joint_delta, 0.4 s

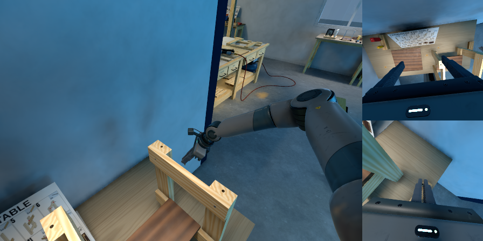R joints 84 42 -123 86 102 -24 156, 689 -223 219, 27 42 -86, 85 -53 1, 6. L joints 134 63 -101 107 118 -111 -102, 470 399 724, 0 0 -100, 51 -86 0, 128. Torso joints 904. Base. Head -18 37. Camera 139 -26 923, 75 -24 -61, -31 -95 0

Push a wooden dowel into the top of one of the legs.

R599474561529566360466494 L501500500499500499500500 B500500500 E501500
